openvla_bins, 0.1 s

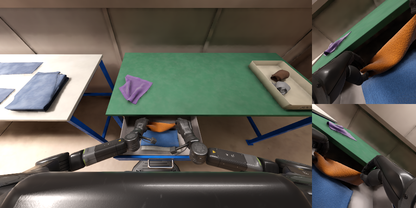R 130 135 649, -12 13 98, -12 -99 12, 0, tips 17 44 122, 16 60 126, 4 57 125, -12 51 122, -27 53 110. L -65 156 729, 13 33 94, -12 94 -31, 16, tips 16 -34 123, 21 -64 124, 4 -67 125, -12 -64 122, -27 -66 110. Base. Head 0 54. Camera 1415, 0 -57 -82

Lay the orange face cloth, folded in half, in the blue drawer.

128 128 128 128 128 128 1 128 128 128 128 128 128 128 128 128 128 128 128 128 128 128 128 128 128 126 128 128 0 129 119 124 128 133 127 128 131 128 128 129 128 128 128 128 128 128 128 128 128
